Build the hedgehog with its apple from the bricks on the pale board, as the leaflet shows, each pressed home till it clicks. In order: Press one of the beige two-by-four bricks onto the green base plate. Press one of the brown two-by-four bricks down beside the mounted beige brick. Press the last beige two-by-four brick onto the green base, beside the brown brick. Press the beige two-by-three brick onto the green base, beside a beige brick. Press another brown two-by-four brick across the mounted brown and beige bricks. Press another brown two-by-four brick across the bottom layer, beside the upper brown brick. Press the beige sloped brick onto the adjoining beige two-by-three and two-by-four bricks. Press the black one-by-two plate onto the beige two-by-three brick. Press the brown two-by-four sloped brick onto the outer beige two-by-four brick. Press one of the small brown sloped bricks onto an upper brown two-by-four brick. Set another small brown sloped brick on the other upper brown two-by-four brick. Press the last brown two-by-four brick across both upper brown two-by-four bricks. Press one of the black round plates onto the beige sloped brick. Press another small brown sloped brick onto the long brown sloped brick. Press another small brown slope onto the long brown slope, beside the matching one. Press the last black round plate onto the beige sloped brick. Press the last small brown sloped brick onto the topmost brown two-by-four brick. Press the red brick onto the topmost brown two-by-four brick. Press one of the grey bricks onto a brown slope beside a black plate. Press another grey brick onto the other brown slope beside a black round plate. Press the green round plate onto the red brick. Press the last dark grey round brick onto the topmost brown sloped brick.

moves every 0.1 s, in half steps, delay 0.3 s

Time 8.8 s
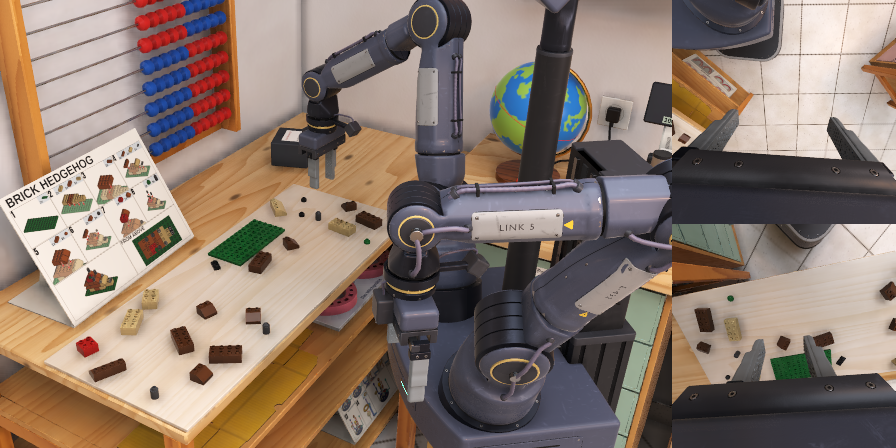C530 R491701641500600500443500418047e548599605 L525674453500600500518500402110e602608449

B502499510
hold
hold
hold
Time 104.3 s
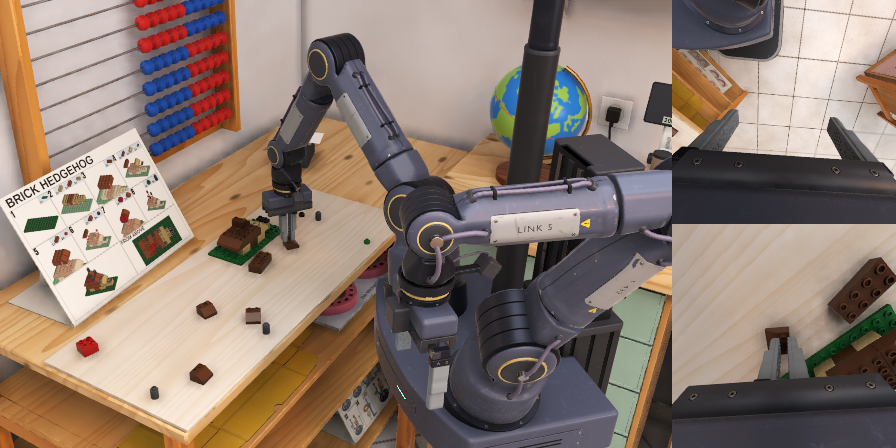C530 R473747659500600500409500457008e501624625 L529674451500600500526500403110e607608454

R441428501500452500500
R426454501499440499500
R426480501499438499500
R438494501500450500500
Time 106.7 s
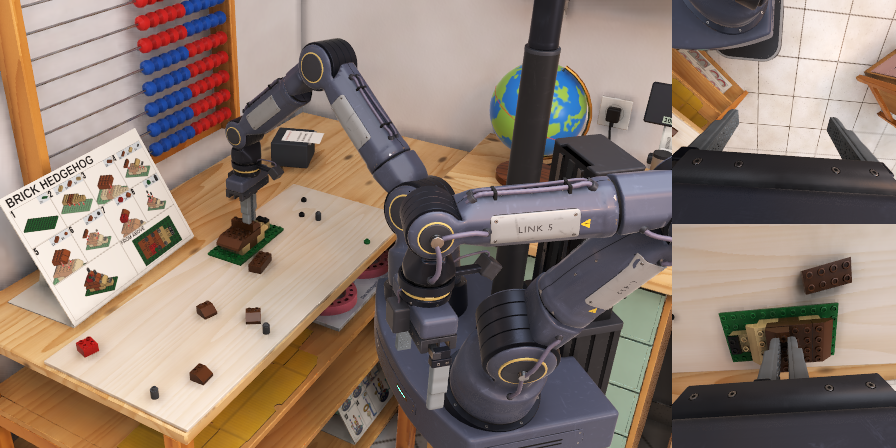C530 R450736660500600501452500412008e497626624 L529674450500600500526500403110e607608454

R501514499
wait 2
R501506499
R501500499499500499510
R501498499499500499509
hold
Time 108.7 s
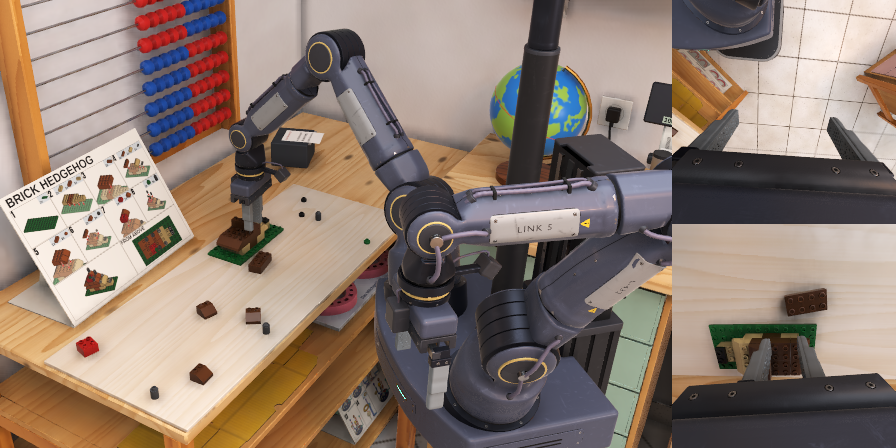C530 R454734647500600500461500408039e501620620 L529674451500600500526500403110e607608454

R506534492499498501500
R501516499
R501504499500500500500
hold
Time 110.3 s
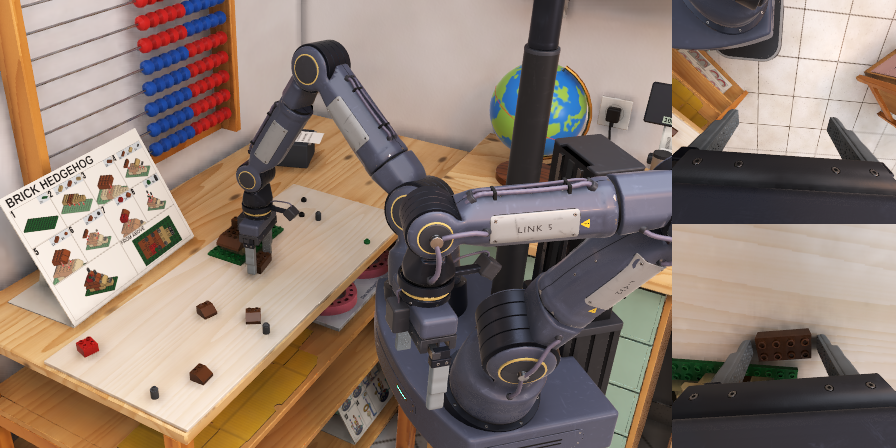C530 R458752638500600500468500405072e494626620 L529674450500600500526500403110e607608454

R500496500500500500490
R501484499500500500490
R501464499
R500436503501492501500
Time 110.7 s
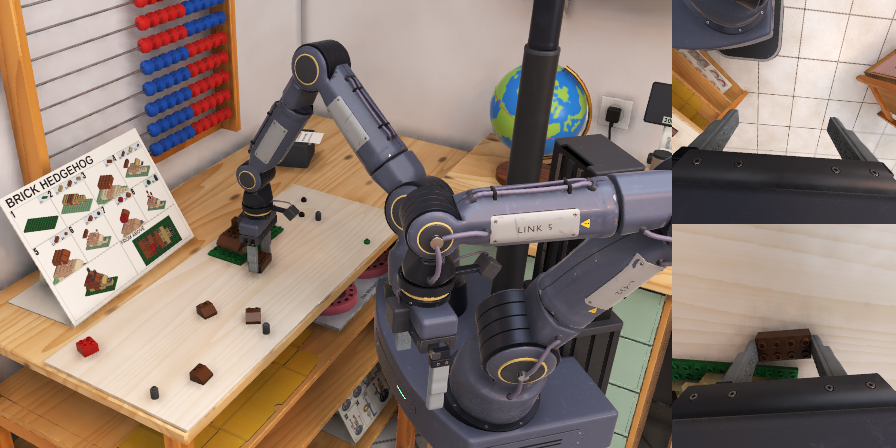C530 R458751638501600500468500405062e494626620 L529674450500600500526500403110e607608454

R494416508500482500500
R488416517500462500500
R481432526500444500500
R474456533500426500500
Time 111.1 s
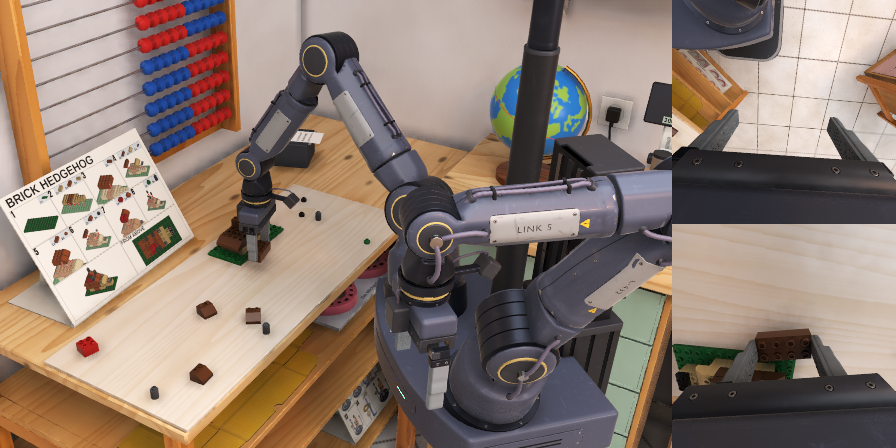C530 R458741638500600501473501404062e498621618 L529674451500600500526500403110e607608454

R469480540499416499500
R468496542500412500500
R469500540500412500500
R472500537500416500500
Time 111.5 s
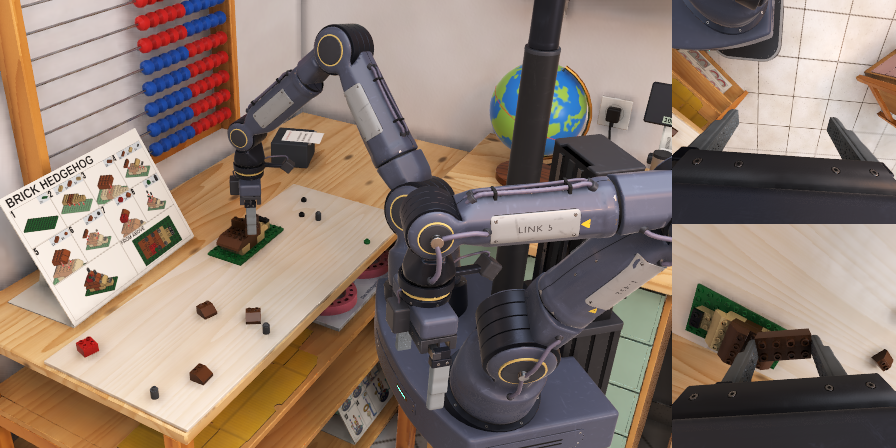C530 R453729644500600500519500402062e505617619 L529674450500600500526500403110e607608454

R474500533501426501500e496528531
R481500526501444501500
R488502517500464500500
R496510507500480500500
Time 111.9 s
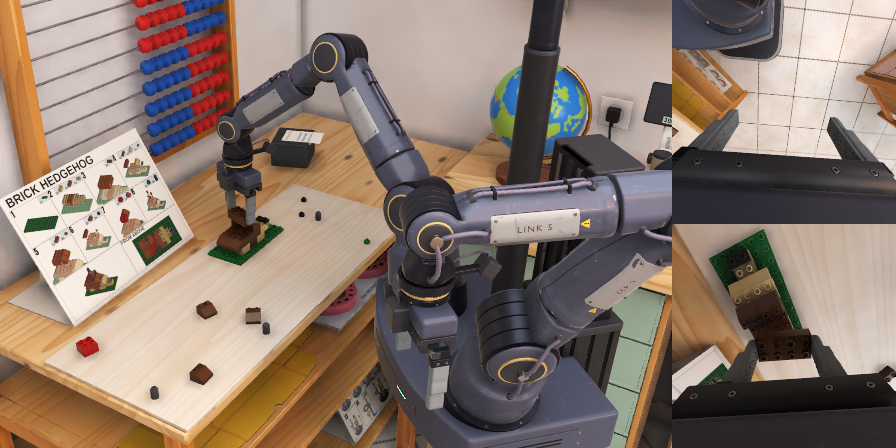C530 R446729653501600500574499432062e502623625 L529674451500600500526500403110e607608454

R500516500
R501512499
hold
hold
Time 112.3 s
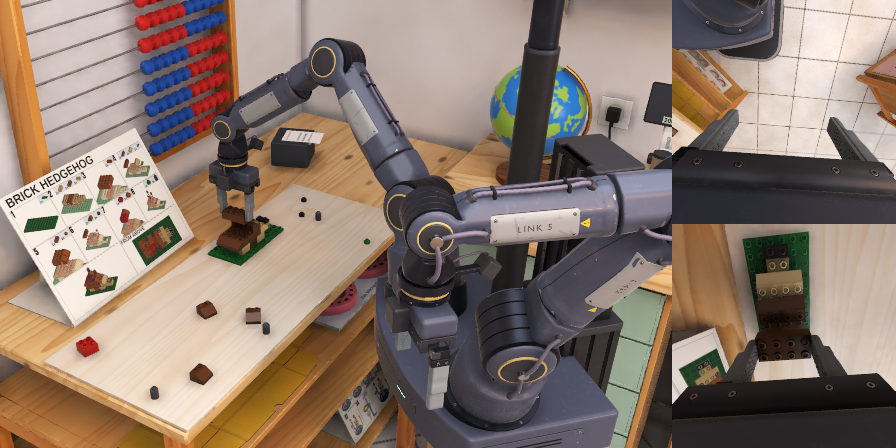C530 R443731656501600500588499452062e501627629 L529674451500600500526500403110e607608454

hold
R501512499500500503500
R503528500
R503530500
R501520501
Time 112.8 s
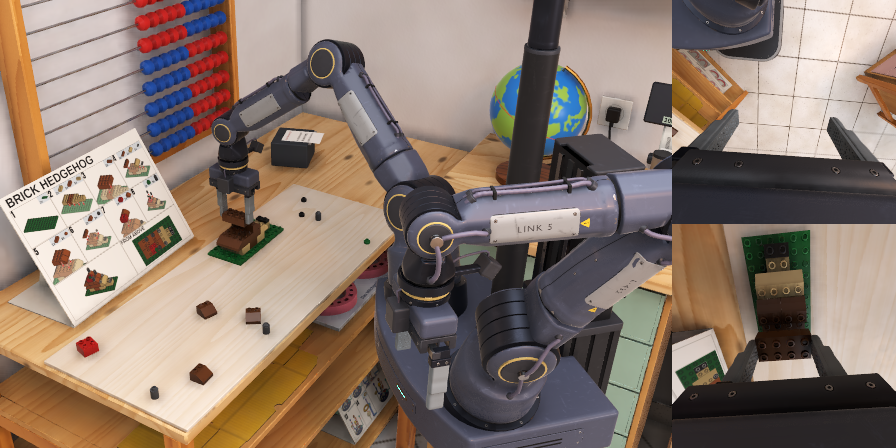C530 R443732656501600500588500452062e501628630 L529674451500600500526500403110e607608454

R503510503
R504506504
R504504504
R503504500
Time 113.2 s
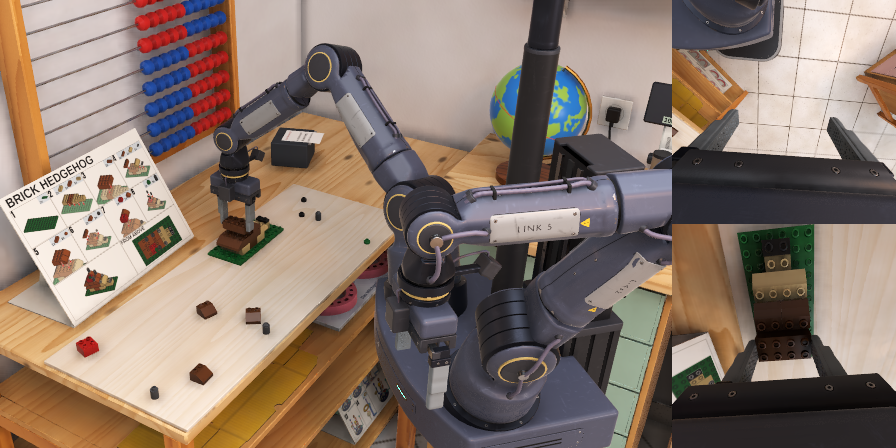C530 R443738656500600500588500452062e500631631 L529674451500600500526500403110e607608454

R501506499
R501512499
R501520499
R501526499
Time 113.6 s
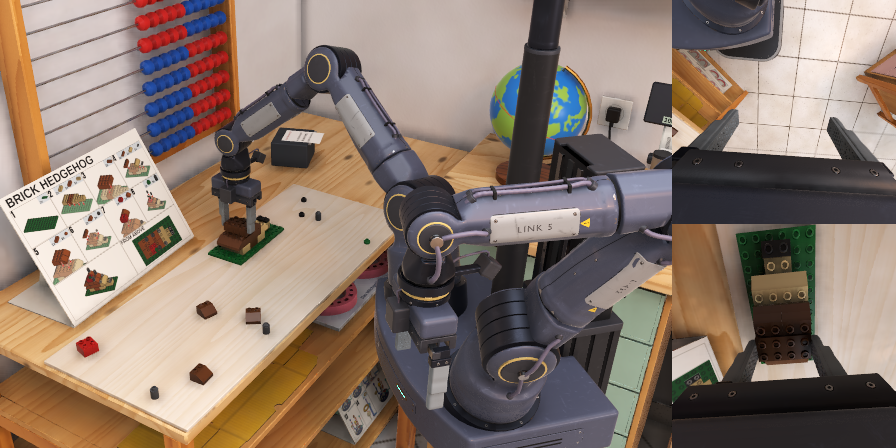C530 R444739657500600500588500452062e499632632 L529674451500600500526500403110e607608454

R501524499
hold
hold
R501510499
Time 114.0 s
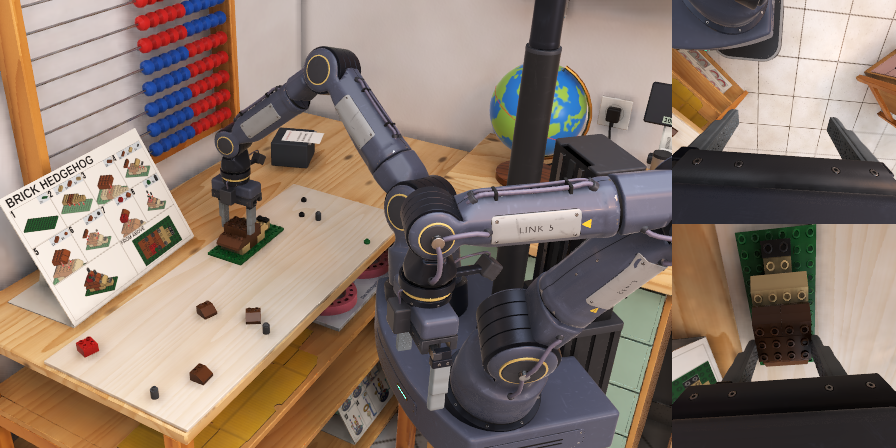C530 R444740657499600500588501452062e499632632 L529674450500600500526500403110e607608454

R501500499500500500510
R501498499
hold
hold
hold
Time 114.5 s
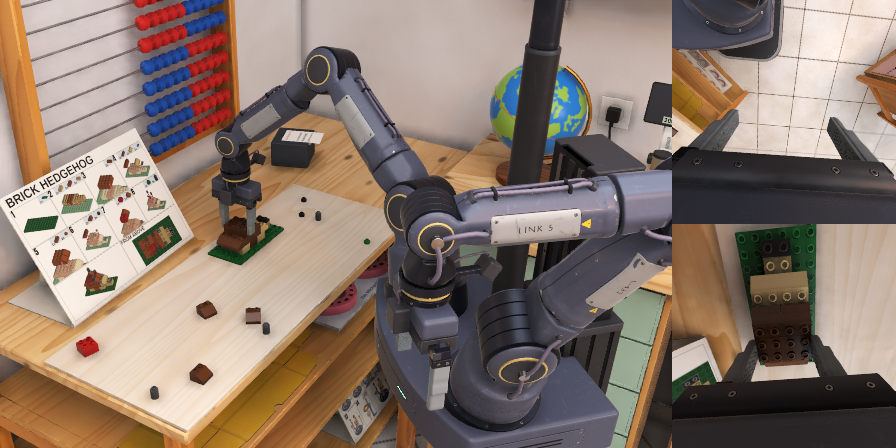C530 R444740657499600500588501452062e499632632 L529674450500600500526500403110e607608454

hold
R501496499
R501482499
R503468500500502500500
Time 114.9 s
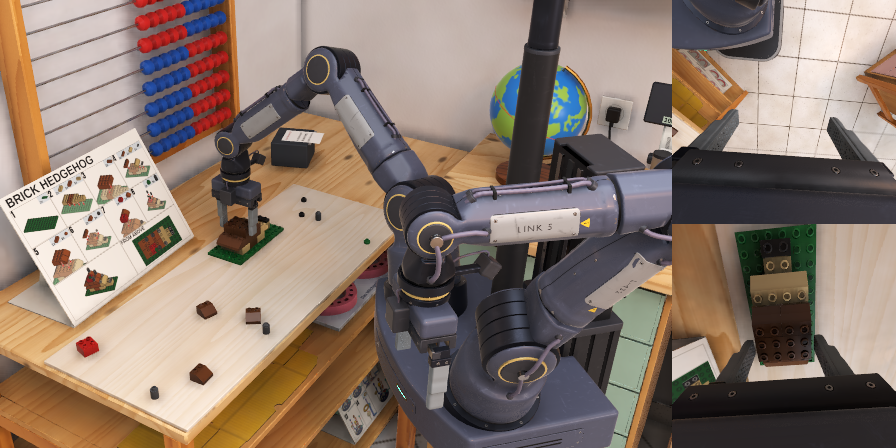C530 R444740657499600500588501452072e499632632 L529674451500600500526500403110e607608454

R510462507500506500500
R519468520500514500460
R537480539500528500460
R554492557500542500460
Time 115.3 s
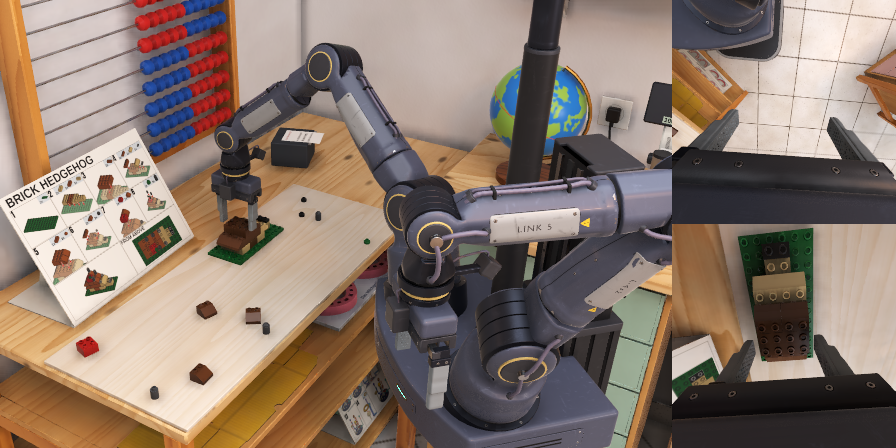C530 R444736657499600500587501451072e500630631 L529674451500600500526500403110e607608454

R570498577500556500500
R579498585500564500500
R583500590500566500460
R581500588500564500472
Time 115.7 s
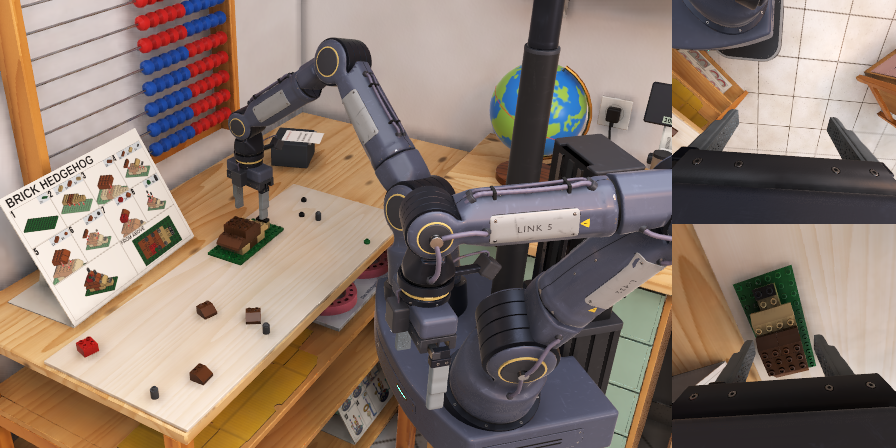C530 R453733667500600500573500431070e504627632 L529674451500600500526500403110e607608454

R581502586500564500500
R570508574500556500500
R552528555500542500500
R534546536500528500500
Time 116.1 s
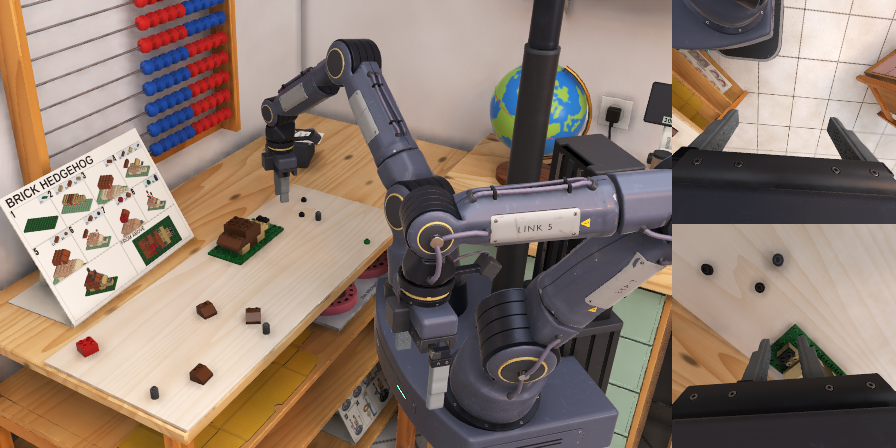C530 R470733687500600500531500405027e510629636 L529674451500600500526500403110e607608454

R517544517500514500500
R507530504
R503516500
R501504499
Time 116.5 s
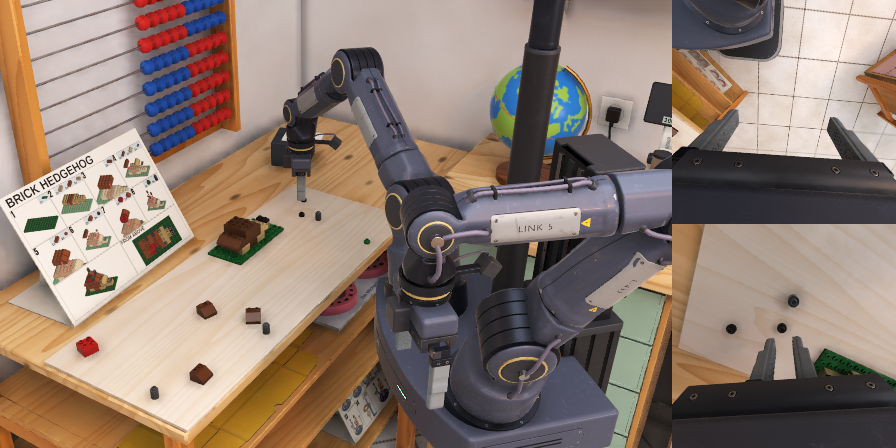C530 R480740698500600499503499400020e512635642 L529674451500600500526500403110e607608454

hold
hold
hold
R500512497
R500524497
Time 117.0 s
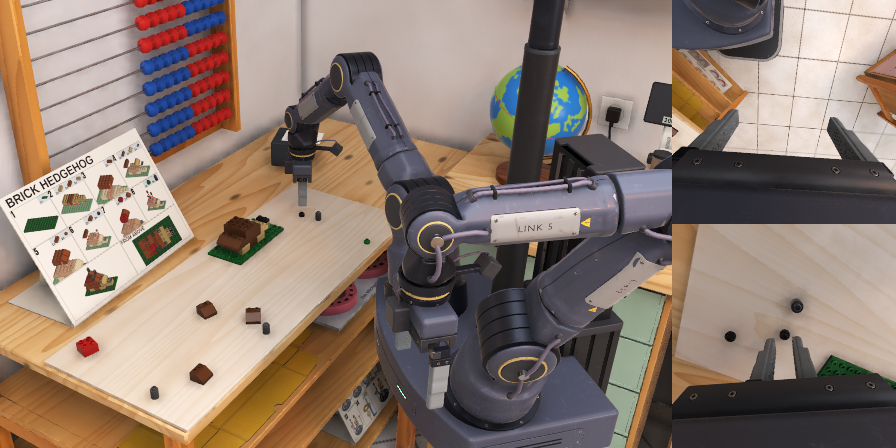C530 R481744698500600499502499400020e511638644 L529674451500600500526500403110e607608454

R501530499
R501528499
R501518499
R501510499503500500480
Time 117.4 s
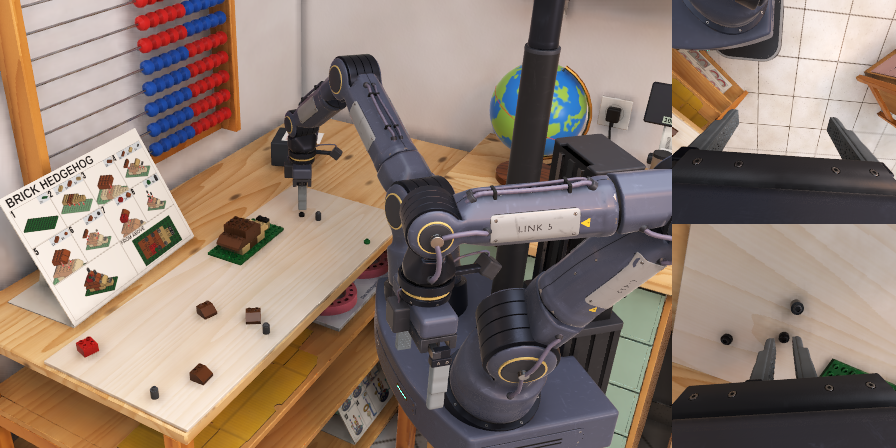C530 R480747698500600499503499400020e511640644 L529674451500600500526500403110e607608454

R501504499
R500500497500500500500
hold
hold
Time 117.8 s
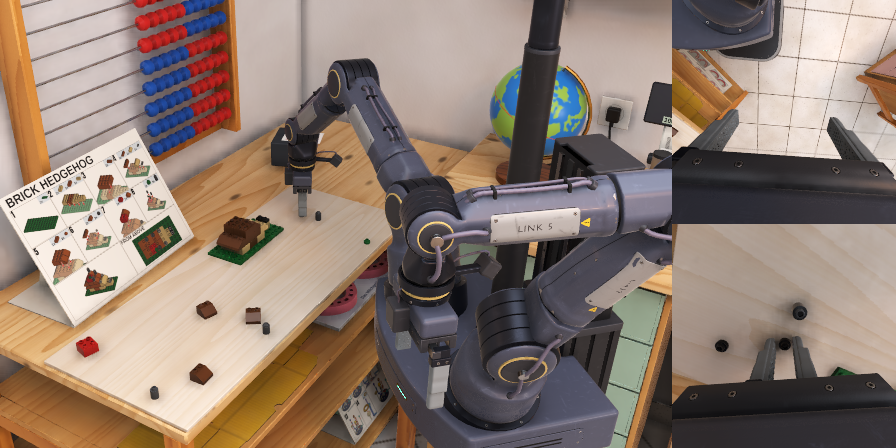C530 R481751698500600500503500400020e510643645 L529674451500600500526500403110e607608454

hold
R501496499
R501482499
R500464497500498500500
R493436490500492500500
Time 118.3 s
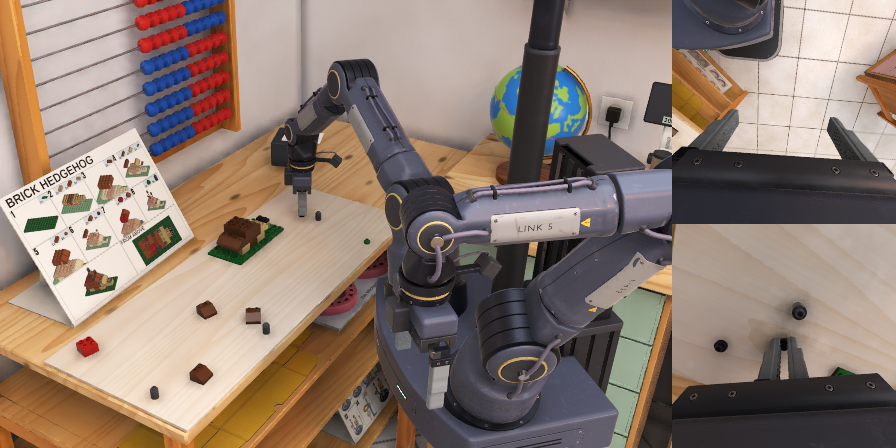C530 R480751698500600500502500400008e510643645 L529674451500600500526500403110e607608454

R486416480500482500500
R471416461500464500500
R456430442500444500500
R442458425499428499500
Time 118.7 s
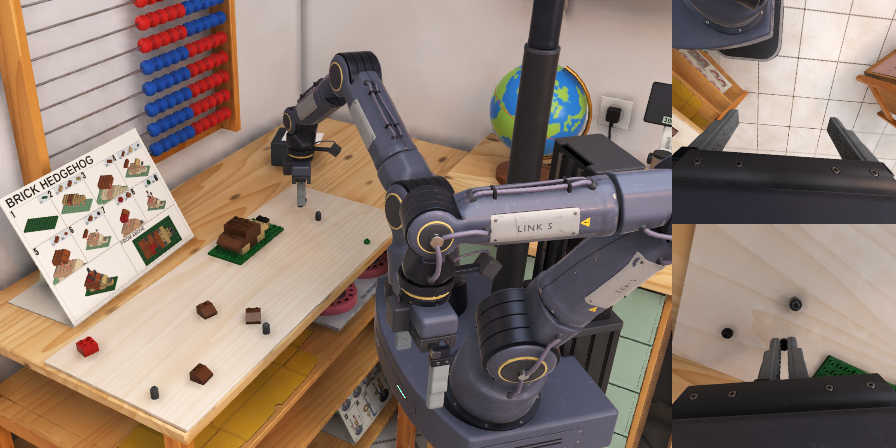C530 R479741697500600500507500400008e511638643 L529674451500600500526500403110e607608454

R436480415499418499500
R437494416500418500500
R441498424500426500500
R456500442500444500500
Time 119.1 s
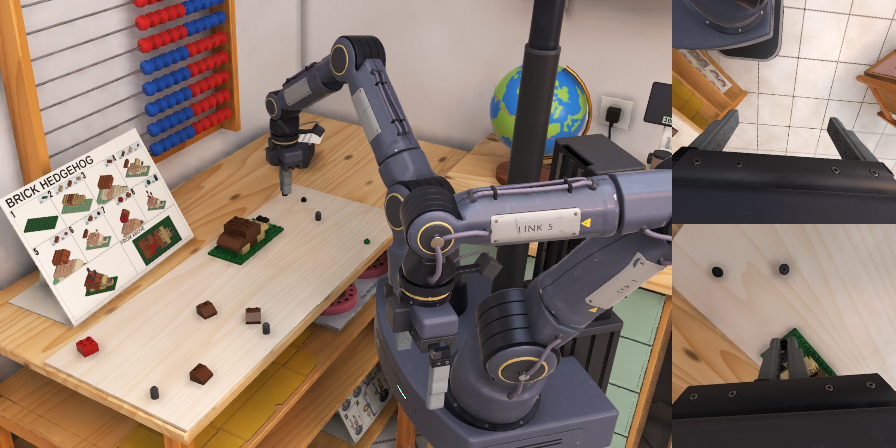C530 R469729684500600500550500413008e512627635 L529674451500600500526500403110e607608454

R471504461500462500500
R486510480499482501500
R496516493
R501512499
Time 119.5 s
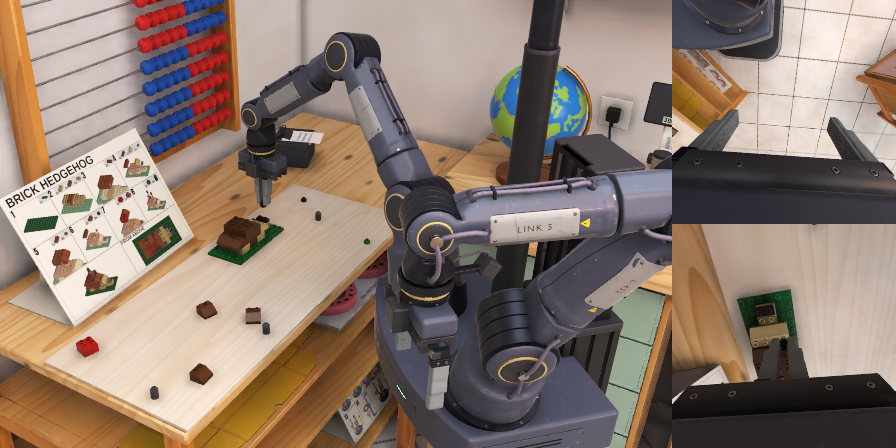C530 R458729669500600500585500448008e509625632 L529674451500600500526500403110e607608454

hold
hold
hold
hold
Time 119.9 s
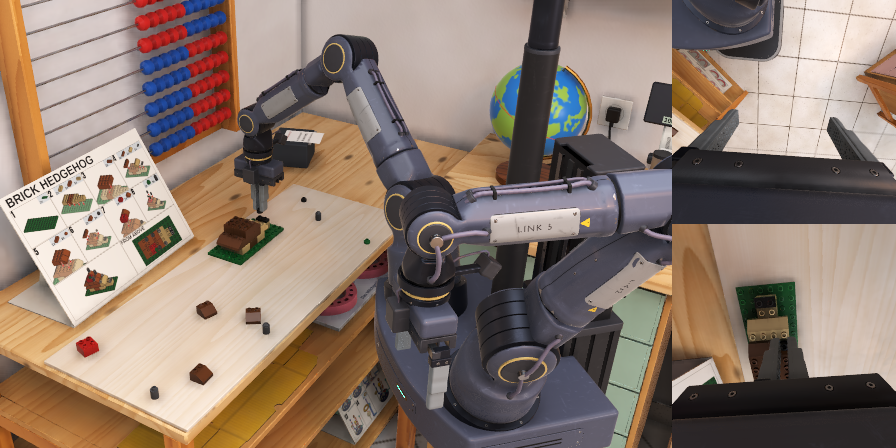C530 R456732668500600500588500452008e508626632 L529674451500600500526500403110e607608454

R500514500
R500528500
R501528499
R501522499
R499512496
R499506493
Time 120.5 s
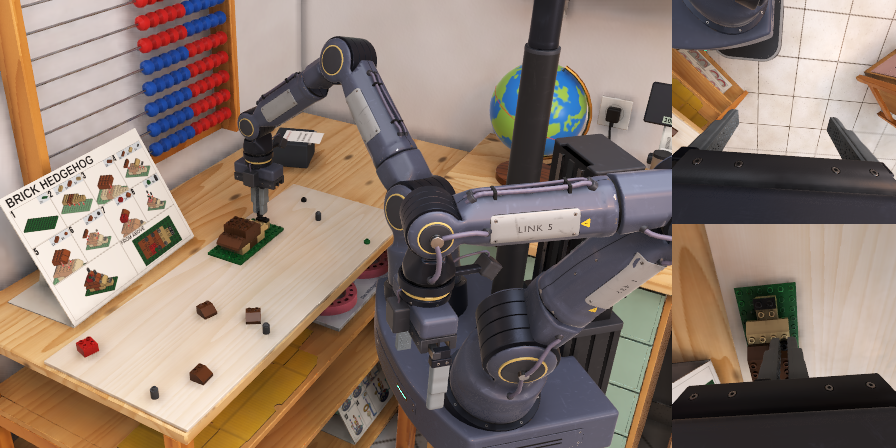C530 R456735668500600500588500452008e507628633 L529674451500600500526500403110e607608454

R500504494
R502506496
R500506497
R501506499
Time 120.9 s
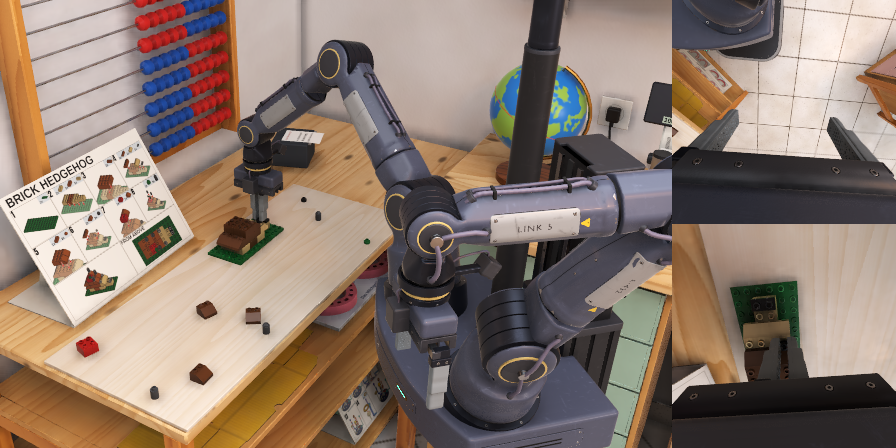C530 R456739667500600500588500452008e506629634 L529674451500600500526500403110e607608454

R501510499
R501512499
R501510499e501508507
Re503508506
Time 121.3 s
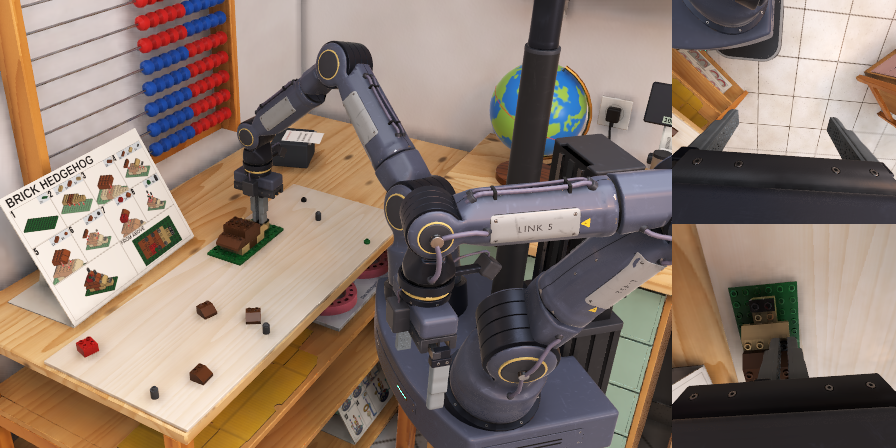C530 R456740667500600500588500452008e505630634 L529674451500600500526500403110e607608454

hold
hold
R501504499
R501500499500500500510
